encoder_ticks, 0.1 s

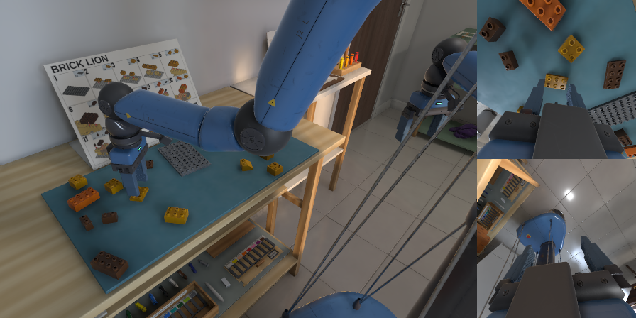R joints 12 -30 132 0 -102 0, 246 -251 106, 0 0 -100, -21 -98 0, 94. L joints 41 13 80 0 -93 19, 412 499 45, 0 0 -100, 86 -51 0, 46. Torso joints 820. Camera -216 516 539, 74 -34 -58, -41 -91 2
2183,1708,3545,2045,891,2048,94,2510,2196,2956,2051,992,2262,46,820

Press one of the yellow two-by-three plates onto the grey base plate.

2183,1708,3545,2045,891,2048,94,2510,2198,2928,2051,1018,2262,46,820
